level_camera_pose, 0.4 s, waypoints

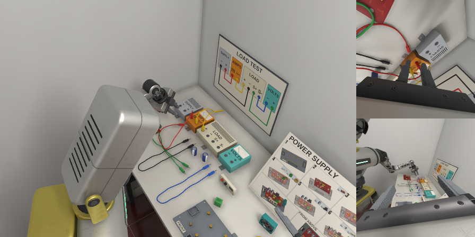R 193 691 306, -36 7 93, 84 -40 36, 110. L -13 995 1019, 48 85 22, 39 -43 81, 27. Base. Camera 1961, 0 72 69, 100 0 0
R548673327464507593584460536110 L497749505548585522539457581027 B500500500

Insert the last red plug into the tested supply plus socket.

L498759505544590503504495600027
